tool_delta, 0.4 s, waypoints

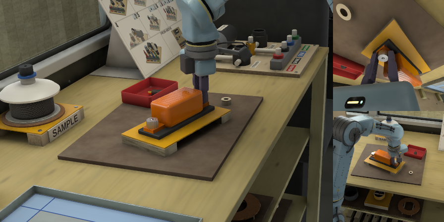R 53 406 1070, -1 100 1, 33 1 -94, 23. Camera 1331, -2 38 93, 100 6 0

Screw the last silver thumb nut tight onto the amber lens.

R506500500500499448515
